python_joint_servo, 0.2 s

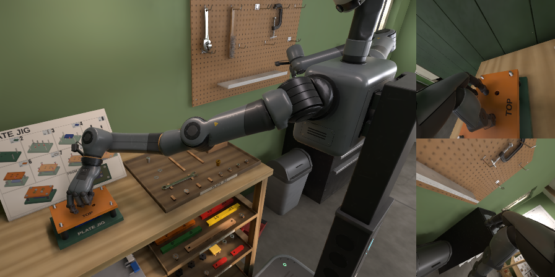R joints 48 105 -61 133 44 -98 105, 474 -469 296, -5 -36 -93, 49 -82 29, 96, tips 17 -13 122, 29 106 123, 6 107 125, -18 107 121. L joints 44 43 -6 25 3 -86 104, 510 695 76, -1 1 -100, 57 -82 -1, 27, tips 18 -17 123, 26 -77 125, 6 -45 64, -14 -43 56. Torso joints 781. Base. Camera -226 828 687, 64 -59 -49, -67 -74 1
right.servo_j([0.838, 1.828, -1.056, 2.328, 0.767, -1.703, 1.836])
right.gripper.move(0.096)
right.move_thumb(0.017, -0.013, 0.122)
right.move_index(0.029, 0.106, 0.123)
right.move_middle(0.006, 0.107, 0.125)
right.move_ring(-0.018, 0.107, 0.121)
left.servo_j([0.759, 0.746, -0.101, 0.434, 0.045, -1.508, 1.810])
left.gripper.move(0.027)
left.move_thumb(0.018, -0.017, 0.123)
left.move_index(0.026, -0.077, 0.125)
left.move_middle(0.006, -0.045, 0.064)
left.move_ring(-0.014, -0.043, 0.056)
torso.move(0.781)
base.move(0.000, 0.000, 0.000)

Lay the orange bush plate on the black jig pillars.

right.servo_j([0.837, 1.833, -1.056, 2.330, 0.768, -1.698, 1.837])
right.move_index(0.029, 0.106, 0.124)
left.servo_j([0.723, 0.753, -0.071, 0.514, 0.036, -1.556, 1.804])
left.gripper.move(0.034)
left.move_thumb(0.017, -0.012, 0.123)
left.move_index(0.026, -0.081, 0.125)
left.move_ring(-0.013, -0.043, 0.056)
